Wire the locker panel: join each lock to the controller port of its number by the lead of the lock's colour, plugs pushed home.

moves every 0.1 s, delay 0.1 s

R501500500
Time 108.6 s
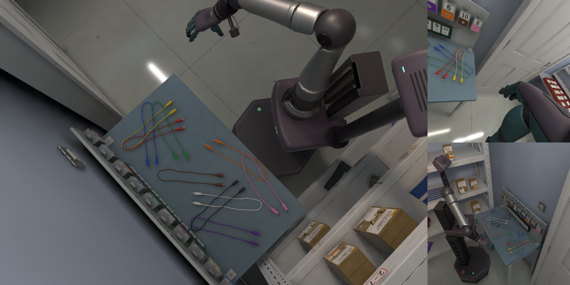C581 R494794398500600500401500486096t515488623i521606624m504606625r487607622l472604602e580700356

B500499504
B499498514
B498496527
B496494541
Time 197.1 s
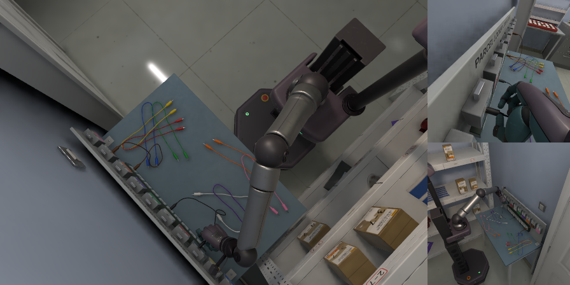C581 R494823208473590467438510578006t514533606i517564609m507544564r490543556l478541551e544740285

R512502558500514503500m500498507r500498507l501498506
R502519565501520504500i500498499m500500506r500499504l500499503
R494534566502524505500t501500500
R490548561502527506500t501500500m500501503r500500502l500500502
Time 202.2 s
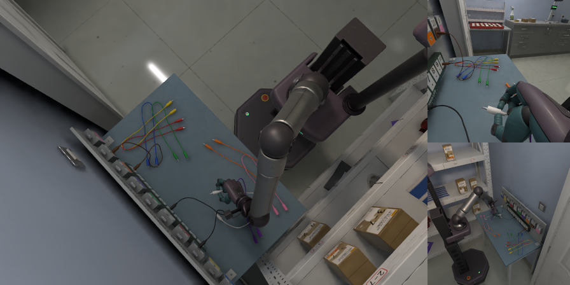C581 R507833254443581486477501597000t517535606i519557608m507545563r490540557l478541551e551725294

R505401502498491510500
R503400501498492507500
R502400500498492507500r499501499
R502400500498492506500
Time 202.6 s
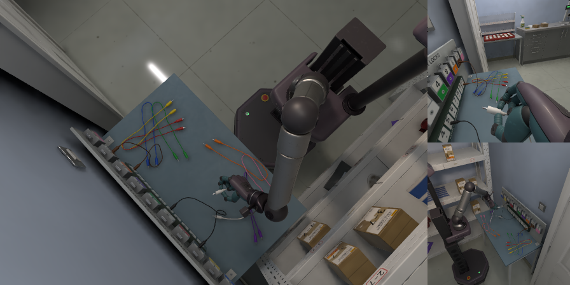C581 R508803254437574478467500594000t517535606i519557608m507545563r490542556l478541551e562710310

R501400500498492506500
R501400500498492506500
R501399501497493506500
R501399501497493506500
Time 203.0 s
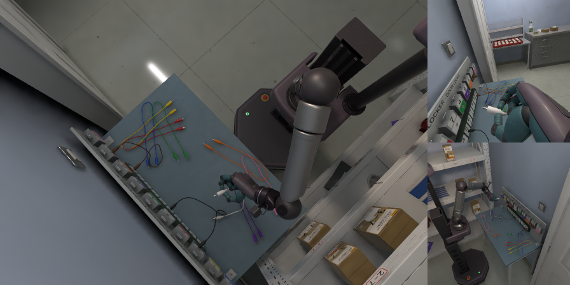C581 R508772253435570471459500591000t517535606i519557608m507545563r489543556l478541551e572702324

R502399501497494506500
R505399497498495505500
R510399490
R517399482499498502500
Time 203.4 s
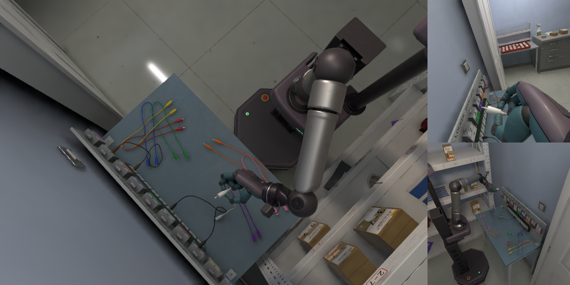C581 R509740252433565465453500588000t517535606i519557608m507545563r489543556l478541551e578700331

R523400474
R526411471500497500500
R527430471500493500500
R524456476500488500500
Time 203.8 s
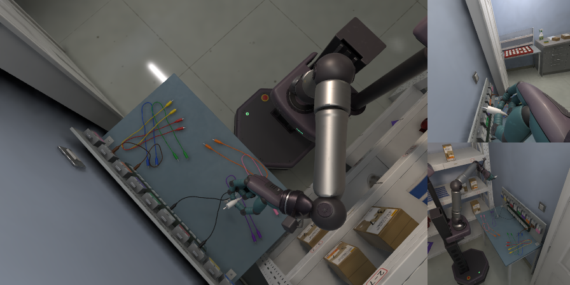C581 R516710243433565463451500587000t517535606i519557608m507545563r489543556l478541551e576702323

R518482484499485501500
R515508491499484501500
R516532495499484501500
R518554497500487500500
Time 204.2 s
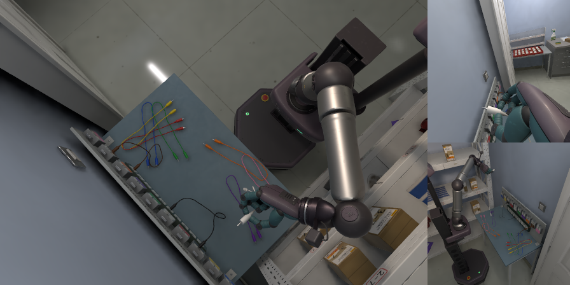C581 R522705237440564453439500579000t517535606i519557608m507545563r489543556l478541551e578701326

R520573498501493501500
R519582503502499501500
R515583510504505503500
R506578520506509504500
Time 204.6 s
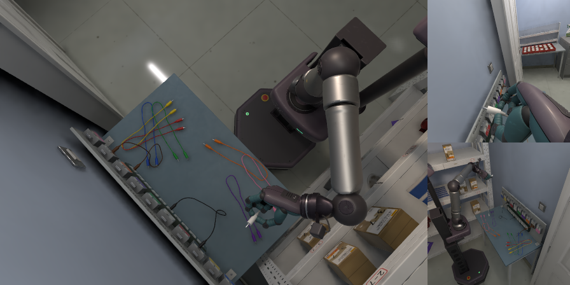C581 R528726236442564449433498574000t517535606i519557608m507545563r489543556l478541551e580700331

R496573531507511505500
R486570540508513505500
R478568547508513505500
R473569550508512504500
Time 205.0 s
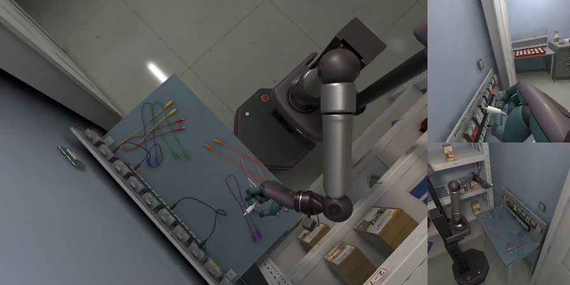C581 R526749245433564461442489581000t517535606i519557608m507545563r489543556l478541551e579700329

R468571551507509501500
R463573548505505496500
R456575541502501492500
R449575533500498488500
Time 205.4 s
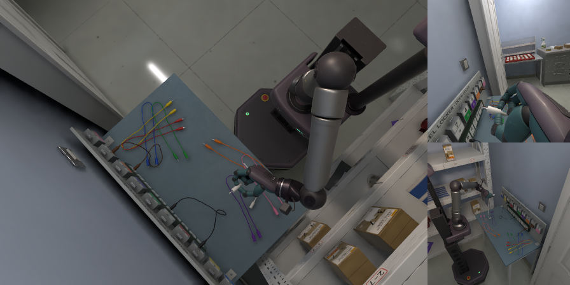C581 R516772260430565472450483585000t517535606i519557608m507545563r489543556l478541551e576701328

R444575525499496486500
R439574519499494484500
R437574515499493484500
R435574513499492484500
